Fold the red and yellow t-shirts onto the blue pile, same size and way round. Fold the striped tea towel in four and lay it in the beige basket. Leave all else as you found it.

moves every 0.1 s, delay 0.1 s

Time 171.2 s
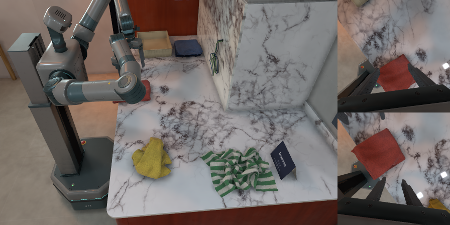C542 R444705531509600501581493442056e461650451 L447705586509600501594492466100e411604658

R499499500
hold
B498499501
B493495504
B486490509
B478485515
L497498498 B471481519
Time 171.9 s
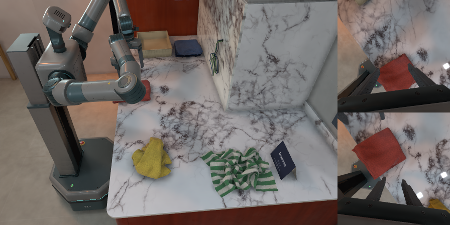C542 R441705531508600500582493444056e458650450 L443705586508600501594492467100e402604655

B464476523
B458471527
B454468531
B450465534
B447463536
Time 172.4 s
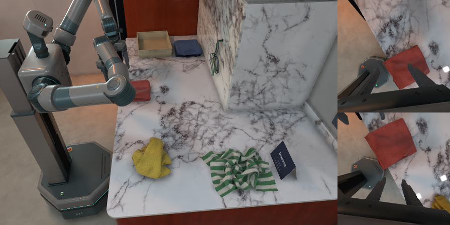C542 R421705523509600501588493452056e447650444 L418705578508600502597492477100e369604643

B444461538
B443460538
B443460538
B444461538
B446462537
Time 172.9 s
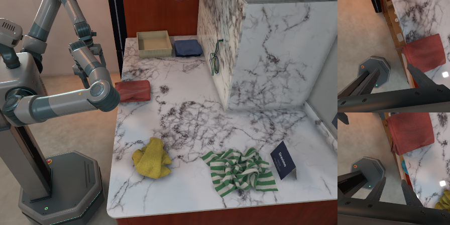C542 R396705509508600503593493465056e432650435 L385705563508600503599492491100e328604621

B449464535
B452467532
B457470529
B462474525
B468478521
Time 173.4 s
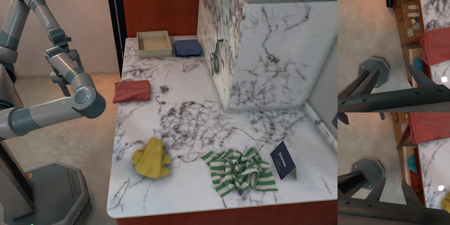C542 R376705495508600504597493477056e422650426 L359705547508600504600492503100e296604598

B475483517
B483488512
B490494507
hold
hold
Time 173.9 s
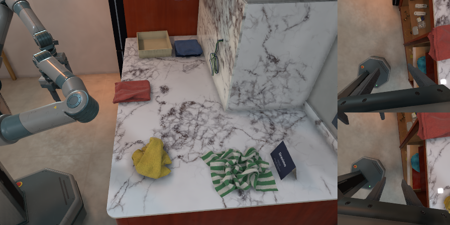C542 R369705489508600504598493482056e419650423 L349705540507600505599492508100e287604590

hold
hold
hold
R505506501501499497540 L506505501501499497510
R513514505502497493540 L515514504502498493500
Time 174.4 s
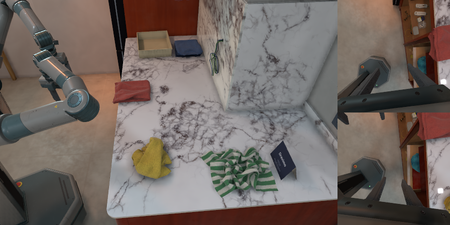C542 R369705489508600504598493482058e419650424 L349705541508600504599492508104e287604590

R524524510503494488537 L526524508504497489500e519511503
R531530513504492484500 L534530511505496485500e525514503
R535532516505492481500 L539533512506496482500e529518504
R536531517505491480500 L540532513506496481500e532523507
R535529519506491479500e502509506 L540530513507496480500e534526507
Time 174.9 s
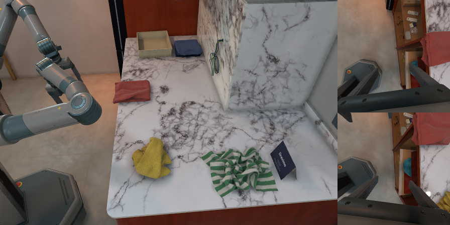C542 R381716495527596511596474490110e421657426 L362716545526596512596473512110e297610591

R534527520506490479500e501505505 L540528514507495479500
R533525522506490478500e501509510 L540526515507495479500
R532523522506490478500e502517511 L539523514506496479500e535541511
R529520523506490478500 L537521515507496479500e534552517
R527518524506490479500 L535519515507495479500
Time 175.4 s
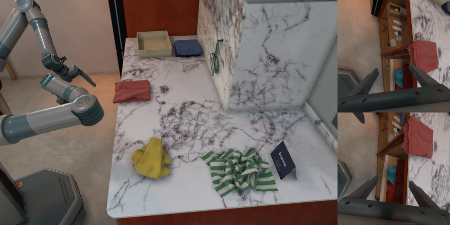C542 R396728504552582524584447499110e421662431 L379728552550583523583446513110e311624595

R523515525506490479500 L533516515507495478500
R521513524506490479500 L531513514507495478500e529553510
R517510524506490478500 L527510514507495478500e525559512
R514509525506490478500 L525509514507495479500e522559511
R511507525506490478500 L522507515507495479500e518558509
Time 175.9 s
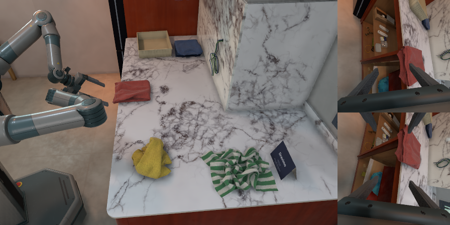C542 R406735514570560539564423505110e421671438 L393735558571561535562422512110e323647600

R508506524506490478500 L520506514507495479500e515559508
R504505523506490479500e497524519 L516505513507495479500
R501504523506490479500e496525520 L512504512507495479500
R497504522506490479500 L509503511507495479500e512551498
R495503521506490479500e495526519 L507501509507495480500e508552501
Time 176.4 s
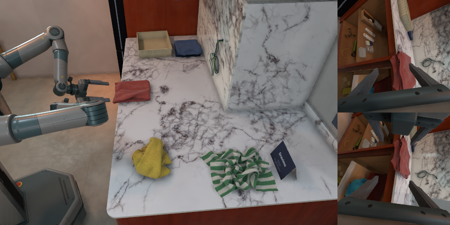C542 R409737525578532554536407504110e420680448 L401738564582534546535407507110e329669601

R493503518505491482500e496530510 L504502508506496483500e502550501
R493501514504493486500e498530502 L502500506505497486500e500538500
R495499507e498521499 L500499503503498491500
Re499511498
hold
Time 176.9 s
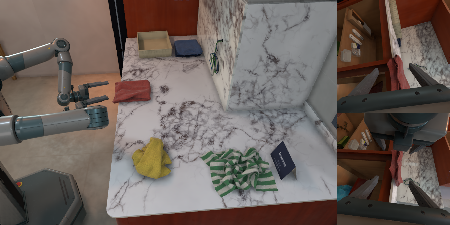C542 R407739532577512563514401501110e418691450 L403738567585513552514401501110e330683601

hold
hold
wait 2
R501499499
hold
hold
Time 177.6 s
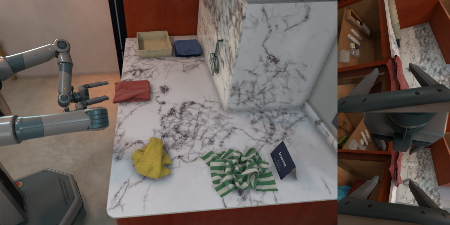C542 R407739532576512564514401501110e419691450 L403738567585512552514401501110e330683601

hold
hold
R502499503e501502497 L503499502e496504502
R506499506e501506493 L508499504e493507507
R512499511e502510488 L514499508e489511510
R515499514e503515484 L518498511e486513510
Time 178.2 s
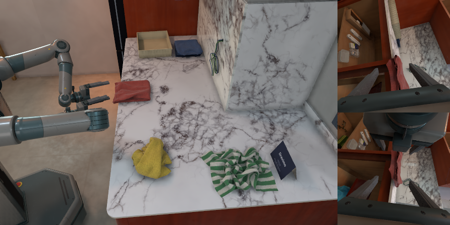C542 R409739534577512563514401501110e419692448 L405738569584512552514401501110e328685602

R518499516e502515484 L520499514e486514511
R519499516e502509489 L521499514e488509508
R519498517 L522498514e493502506
R518498517 L521498513e497497503
R516498514 L518498511
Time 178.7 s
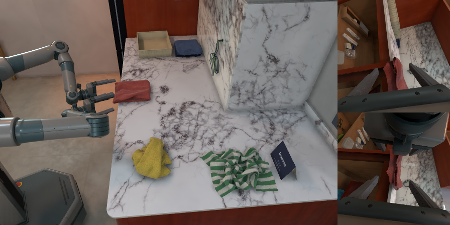C542 R417738541577512563514401501110e420695444 L414738575584512552514401501110e325688606

R512498511 L513499509
R507499506 L507499505
L503499502
hold
hold
